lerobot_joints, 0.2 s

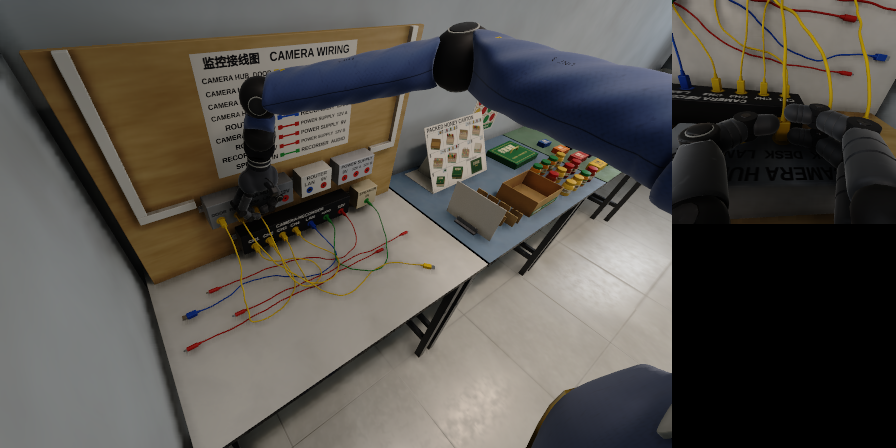R joints 90 26 -106 76 -67 2 56, 932 -140 213, 11 8 -99, 9 99 9, 6, tips 0 -17 158, 15 9 159, -15 15 160. Torso joints 883. Base. Camera 288 185 822, 51 -53 -68, -68 -73 6
{"j1.pos": 90.1, "j2.pos": 26.2, "j3.pos": -105.8, "j4.pos": 75.9, "j5.pos": -67.2, "j6.pos": 1.9, "j7.pos": 56.1, "grip.pos": 4, "thumb_x.pos": 0.0, "thumb_y.pos": -16.7, "thumb_z.pos": 158.4, "index_x.pos": 15.2, "index_y.pos": 9.3, "index_z.pos": 159.2, "middle_x.pos": -15.2, "middle_y.pos": 15.0, "middle_z.pos": 160.1, "t1.pos": 883.5, "forward.pos": 0.0, "left.pos": 0.0, "turn_left.pos": 0.0}

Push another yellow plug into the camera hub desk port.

{"j1.pos": 90.0, "j2.pos": 25.5, "j3.pos": -105.9, "j4.pos": 73.8, "j5.pos": -67.1, "j6.pos": 2.5, "j7.pos": 54.9, "grip.pos": 0, "thumb_x.pos": 0.0, "thumb_y.pos": 2.4, "thumb_z.pos": 146.3, "index_x.pos": 15.2, "index_y.pos": -5.4, "index_z.pos": 150.8, "middle_x.pos": -15.2, "middle_y.pos": -1.7, "middle_z.pos": 150.9, "t1.pos": 883.3, "forward.pos": 0.2, "left.pos": 0.0, "turn_left.pos": 0.0}
